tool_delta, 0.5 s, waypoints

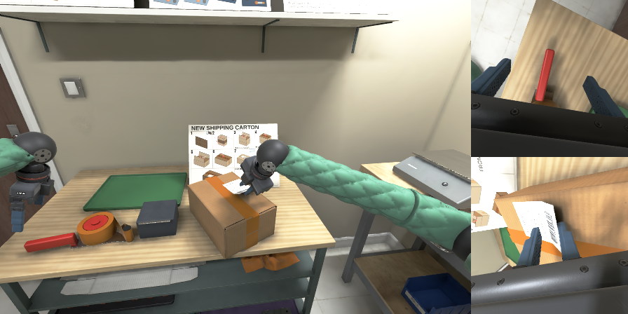R 36 420 622, -31 82 48, 45 57 -68, 26. L -596 421 491, -35 93 -12, -31 0 95, 110. Base. Camera 573, 0 44 90, 100 0 0

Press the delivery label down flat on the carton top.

R500523463 L500499499
